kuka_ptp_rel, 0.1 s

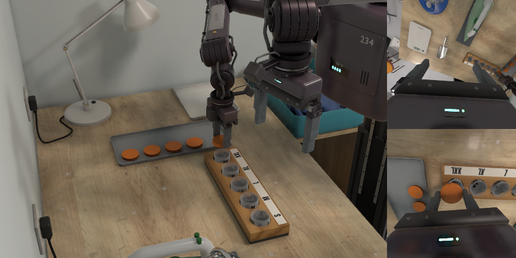R joints 77 81 -94 133 -78 -13 -29, 307 -298 904, 0 1 -100, 20 98 0, 54. L joints 145 6 -146 64 -85 67 122, 557 178 1270, 0 0 -100, 0 -100 0, 110. Torso joints 764. Base. Camera 1148 722 1774, -49 -68 -53, -81 59 -1

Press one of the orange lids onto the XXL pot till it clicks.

R: PTP_REL {A1 -0.19, A2 -0.23, A3 0.15, A4 0.05, A5 0.07, A6 -0.12, A7 -3.96}
R: GRIP(44.4)
L: PTP_REL {A1 0.06, A2 0.04, A3 0.08, A4 0.10, A5 -0.02, A6 -0.06, A7 0.06}
